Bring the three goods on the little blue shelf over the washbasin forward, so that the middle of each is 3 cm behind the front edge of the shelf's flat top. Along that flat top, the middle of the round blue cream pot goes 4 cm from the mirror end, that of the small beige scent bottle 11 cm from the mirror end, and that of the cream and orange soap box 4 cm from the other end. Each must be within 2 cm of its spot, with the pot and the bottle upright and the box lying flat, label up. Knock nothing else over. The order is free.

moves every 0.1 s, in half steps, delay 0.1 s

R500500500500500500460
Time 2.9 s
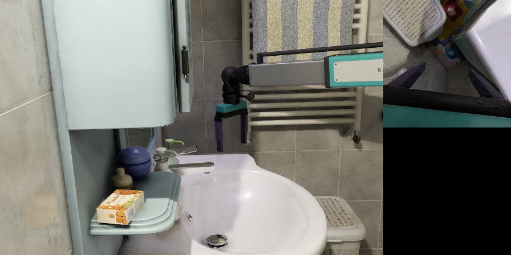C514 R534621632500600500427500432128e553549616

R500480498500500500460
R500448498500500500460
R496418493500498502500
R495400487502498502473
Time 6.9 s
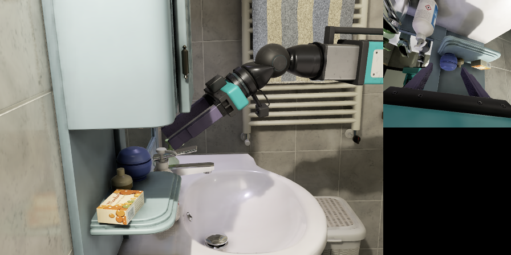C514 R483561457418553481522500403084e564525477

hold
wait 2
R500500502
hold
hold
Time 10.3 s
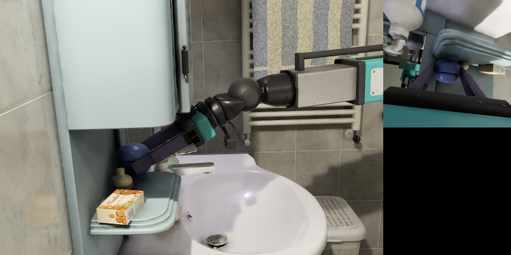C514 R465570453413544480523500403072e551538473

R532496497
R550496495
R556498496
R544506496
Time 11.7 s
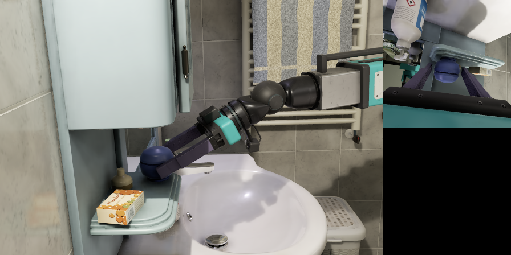C514 R478572451413544480523500403087e563540473

R538480506
R559468497500504500500
R566464485500510500500
R547474463500516500500
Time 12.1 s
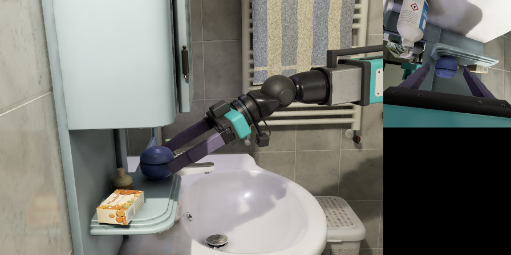C514 R487567451412544482521500402099e574535471

R520484444500520500500
R499492431500522500500
R487498421500524500500
R475502413500526500500
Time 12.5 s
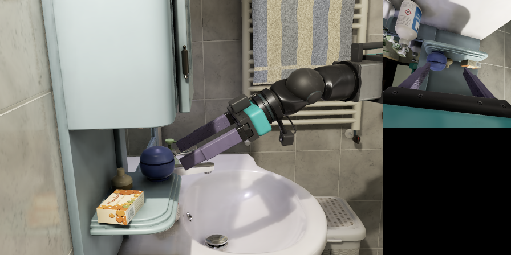C514 R491564441411544493508500400099e576533457

R466508409500526500500
R460512413500526500500
R459516417500524502500
R457516426500522502500
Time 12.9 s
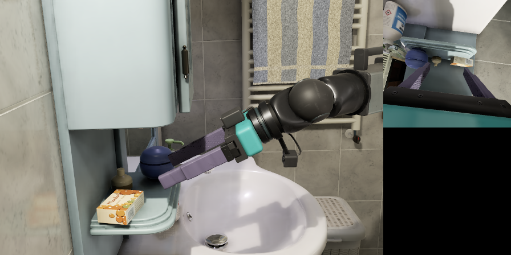C514 R485566423411544510489500401099e568534430

R460516447498516500500
R467514470498508498500
R483508487500502500500
hold
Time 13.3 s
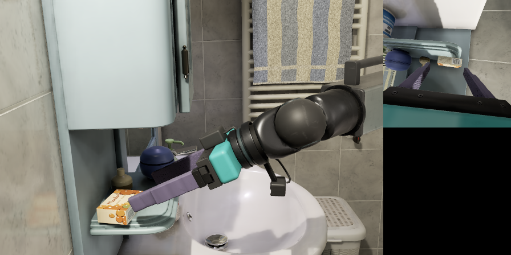C514 R476569410413544521476500403099e557538411

R502500500500500500500
hold
hold
R484506503
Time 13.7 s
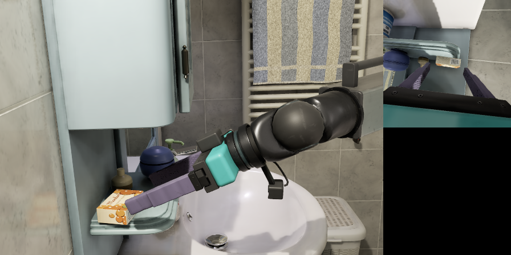C514 R476569410413544521476500403099e557538410

R469514507
R455522510
R451524511
R459520511
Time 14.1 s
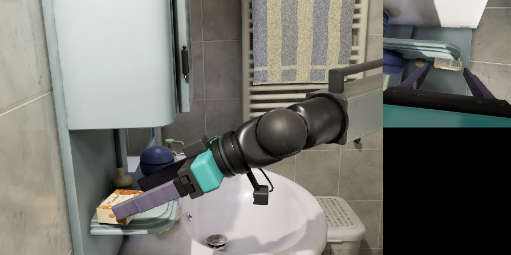C514 R468573412413544521476500403099e549541411

R473512508
R487506505
hold
hold
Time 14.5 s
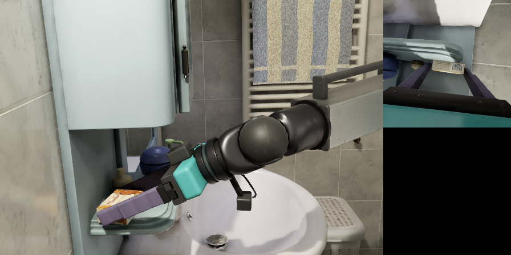C514 R464575413413544521476500403099e546543412

R500500500500500500474
hold
hold
hold
hold
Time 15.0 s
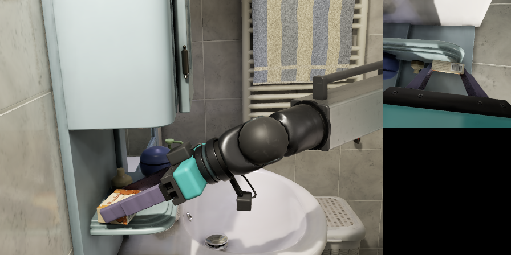C514 R464575413413544521476500403079e546543412

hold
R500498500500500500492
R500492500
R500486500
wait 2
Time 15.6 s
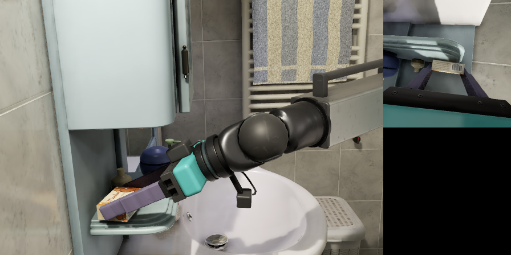C514 R464574413413544521476500403079e546542412

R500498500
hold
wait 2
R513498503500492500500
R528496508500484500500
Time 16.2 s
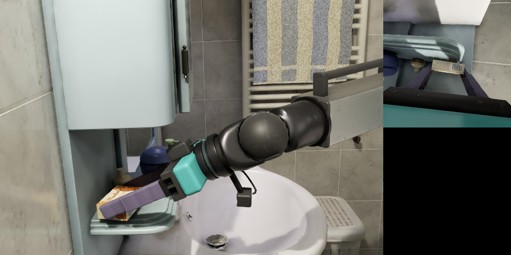C514 R465573413412544520478500402079e547541413

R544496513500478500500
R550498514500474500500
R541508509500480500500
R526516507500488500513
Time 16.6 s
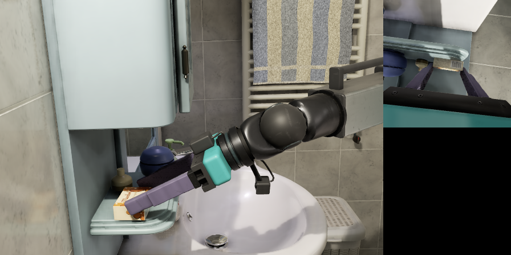C514 R473573415410544506493501400081e556541423

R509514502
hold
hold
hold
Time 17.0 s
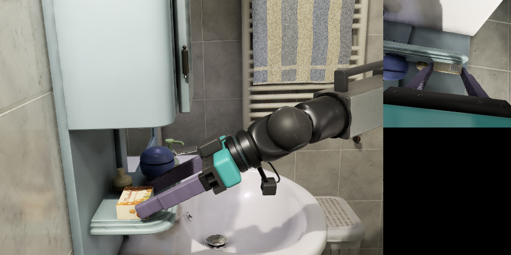C514 R475575416410544503497500400081e559543427

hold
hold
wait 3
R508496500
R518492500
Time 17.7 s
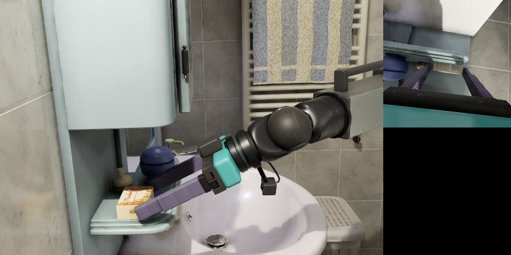C514 R475575416410544503497500400094e560542427

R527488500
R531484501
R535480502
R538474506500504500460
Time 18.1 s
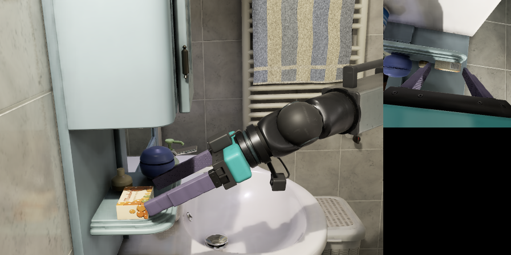C514 R480573416410544503496500400094e564541427

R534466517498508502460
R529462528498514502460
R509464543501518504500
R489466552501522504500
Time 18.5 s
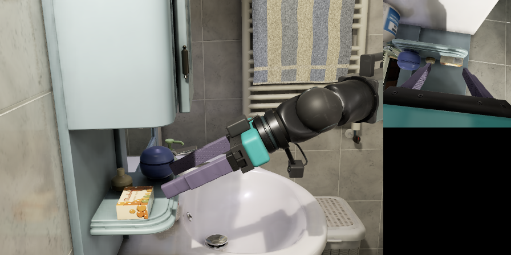C514 R488566419410543508491500400094e571536428

R468476552501522504460
R457488548501518504467
R454498541503514503500
R456504532502510502500
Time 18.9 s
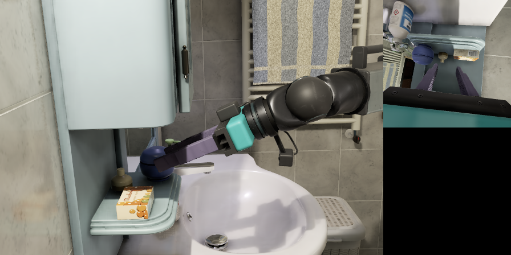C514 R483561430411540521477500403048e565533429

R460508523500506502500
R465510518
R470512513500502500500
R475510510
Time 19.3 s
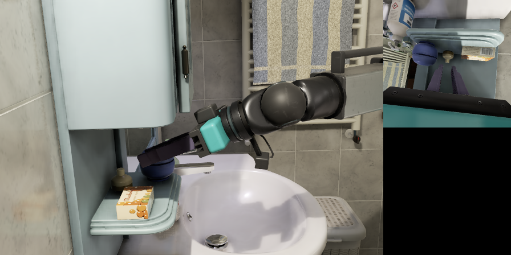C514 R474563435412539526472500404025e557535430

R485506505
hold
hold
hold
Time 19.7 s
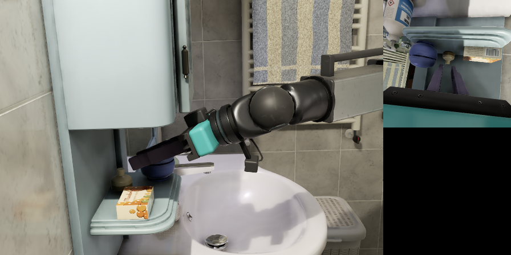C514 R470564436412539527471500404025e553536431

hold
hold
R500498498
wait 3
R510506481500492500540
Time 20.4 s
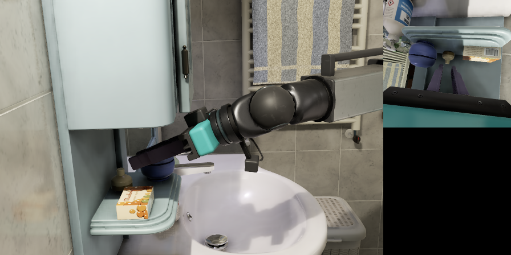C514 R470564436412539527471500404025e553536430

R524512458500484498540
R536518433499476496540
R543520417499470494540
R540520423499472494540
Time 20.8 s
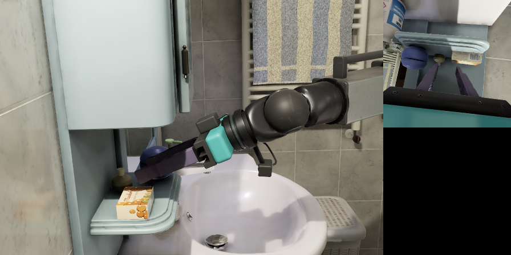C514 R476567426410541515484500401062e559537429

R532516442499478494535
R517508467499486496500
hold
R500500500
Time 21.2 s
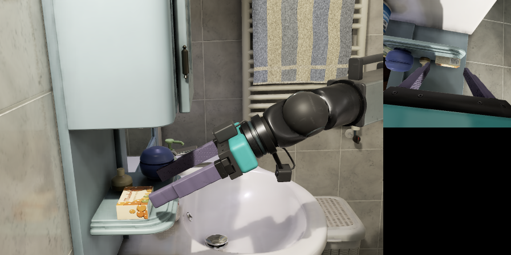C514 R482569415410544502498500400100e565538428

hold
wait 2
R484508501
R470516503
R455522502
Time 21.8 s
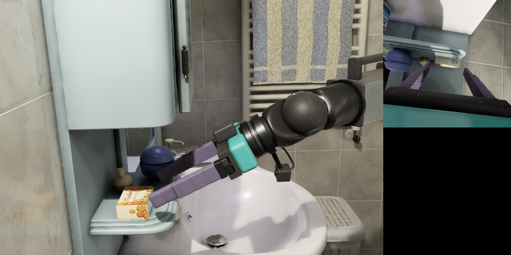C514 R481570415410544502498500400100e564538428

R451522503
R460518503
R474512502
R488506501
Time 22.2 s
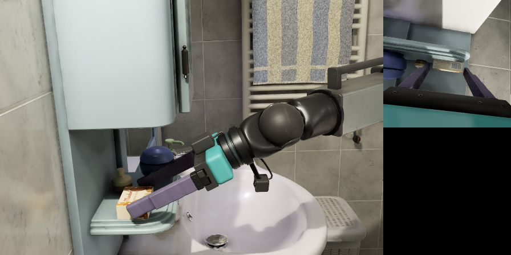C514 R471574416410544502498500400100e555542427

hold
R500500500
R500500500500502500474
hold
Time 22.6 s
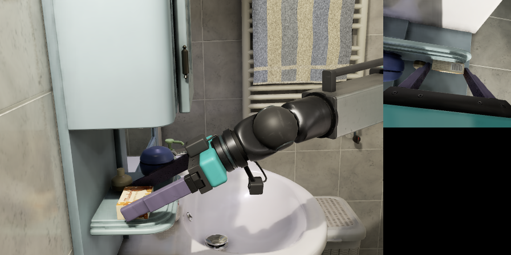C514 R470575416410544503497500400100e554543427

R500500500500500500500
hold
hold
hold
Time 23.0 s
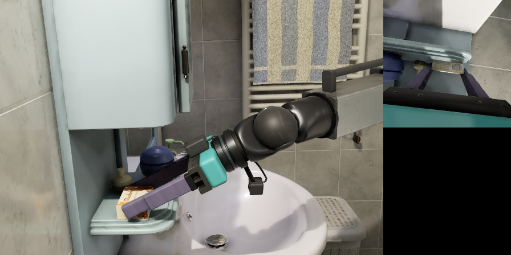C514 R470575416410544503497500400079e554543427

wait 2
R500496500500500500492
R500490500
R500488500
R500492500
hold
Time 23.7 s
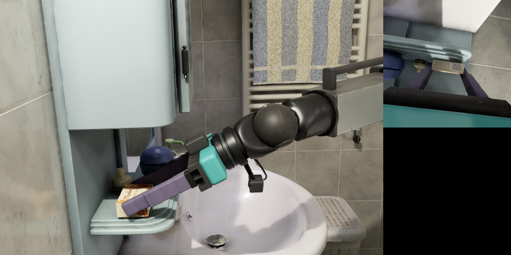C514 R470574416410544503497500400079e554541427

hold
R516496500
R531496499
R531504499
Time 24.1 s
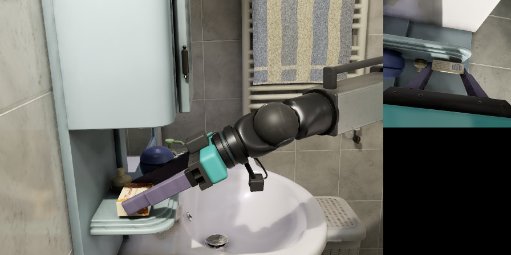C514 R471573416410544503497500400079e555541427

R518514500500500500515
R506514501
hold
hold
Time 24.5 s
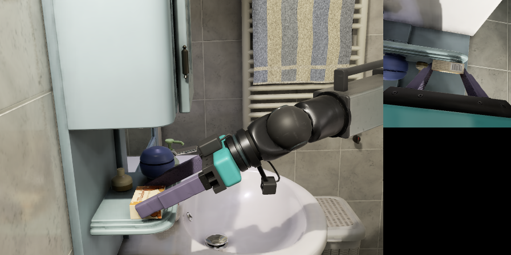C514 R475575415410544502497500400083e559543427

hold
hold
R509496502
R518492500
R527486500
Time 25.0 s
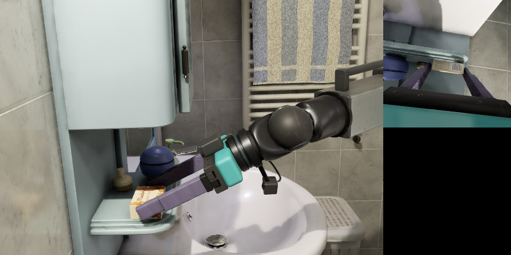C514 R477575416410544502497500400094e560542427

R531484499
R535482500500502500500
R538478504500502500460
R539470512500506502460
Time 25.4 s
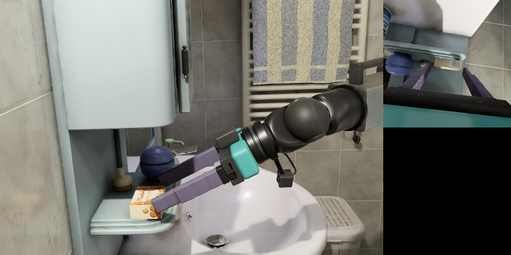C514 R483571415410544503497500400094e566540428

R534466523500510502460
R510468537500514502500
R483474551501518504460
R463482553501520504460
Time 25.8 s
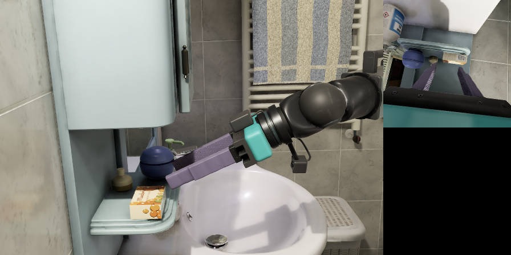C514 R488565422410543510489500401055e572535429

R455490547501518504500
R453494539501516504500
R456500534500512502500
R461502529500510502500
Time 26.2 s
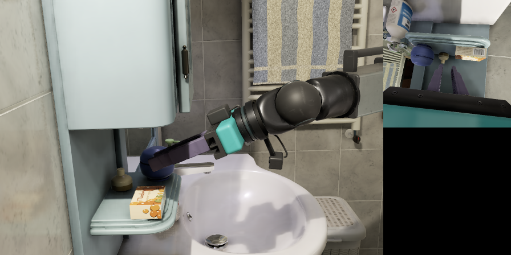C514 R479563431411540522476500403025e563534429

R466502524500508502500
R471504517500506502500
R476506513
R485504507
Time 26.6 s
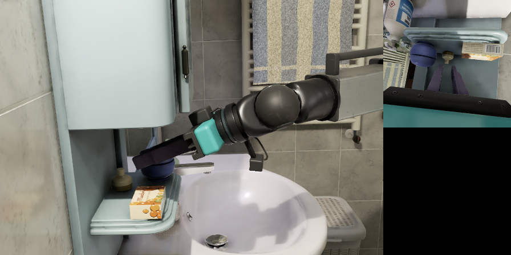C514 R472564435412539526471500404025e555535430

hold
hold
hold
R487506505
R474512510
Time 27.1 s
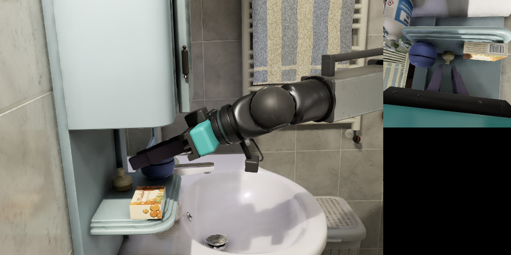C514 R470564436412539526471500404025e553536431

R460518513
R457520511
R463516510
R475510508
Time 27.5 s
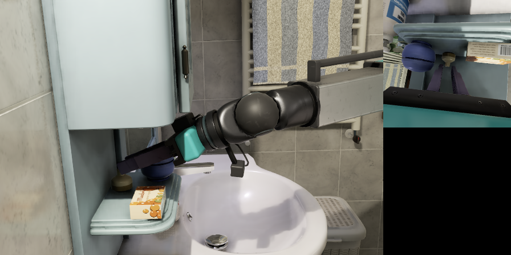C514 R462568438412539526471500404025e545539432

R489504505
hold
hold
R500500500500500500486
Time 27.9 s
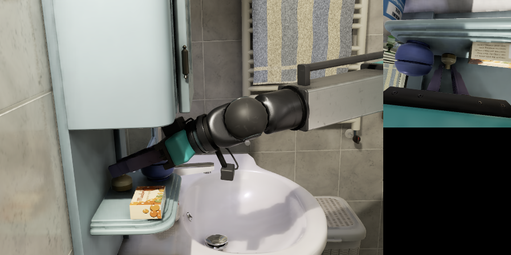C514 R460569439412539526471500404025e543540433

hold
hold
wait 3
R500496500500500500496
R500490500
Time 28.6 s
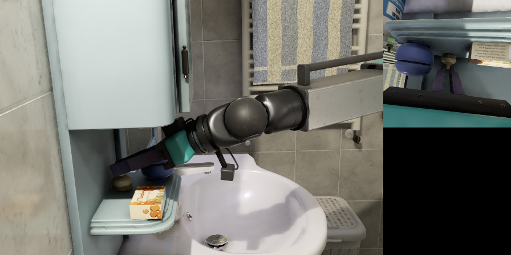C514 R460569439412539526471500404014e543540433

R500488500
R500492500
hold
hold
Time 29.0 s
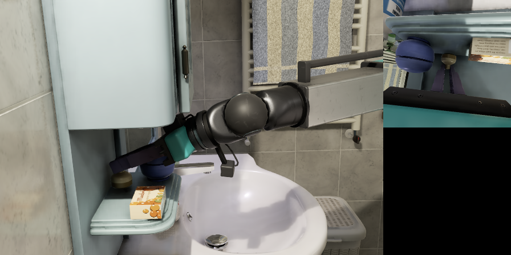C514 R460567439412539526471500404014e543538433

R519498494
R540498487
R563496480
R572500476
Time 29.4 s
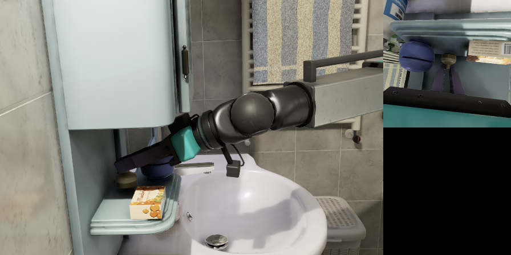C514 R465567437412539526472500404014e551538431

R557508481
R532516489500500500515
R511512495
R503504497
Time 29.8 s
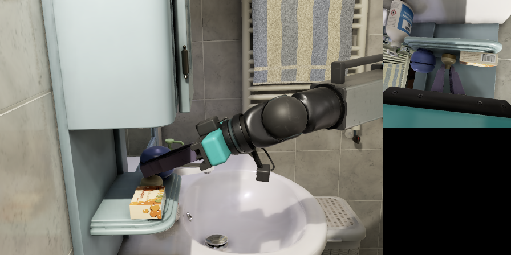C514 R476568434412539526472500404014e558540429

hold
hold
hold
hold
hold
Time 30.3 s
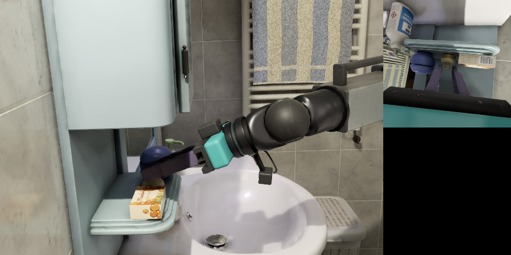C514 R476569433412539526472500404029e559540429

R518490496500500498540
R539478489499500494540
R564464482498500492540
R579456476495500489540
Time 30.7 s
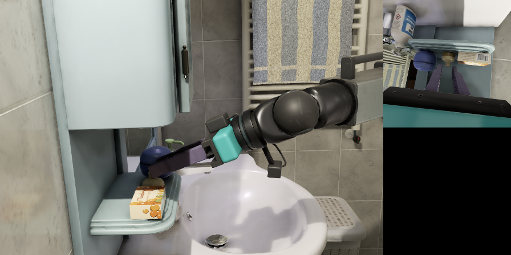C514 R484564431413542526472500404046e565535428

R588450472495500489540
R587450475497502488540
R573458478498502490540
R553468482498500492540
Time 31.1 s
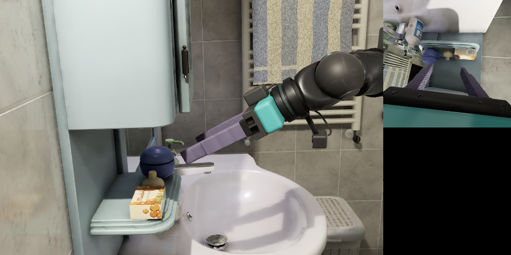C514 R501554426417550525471500404103e579522424

R529482492499500494525
hold
hold
hold
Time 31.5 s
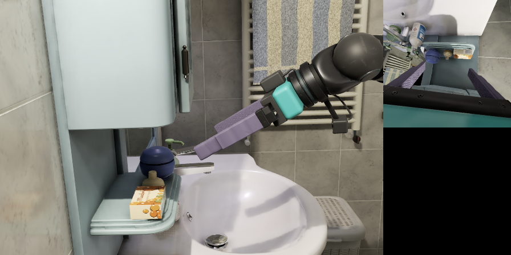C514 R505552425418552525471500404128e582518424

hold
hold
R500500500
hold
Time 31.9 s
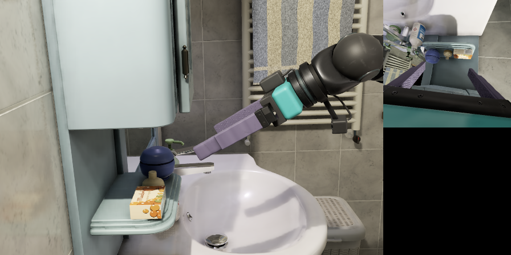C514 R505552425418552525471500404128e581518424

hold
hold
hold
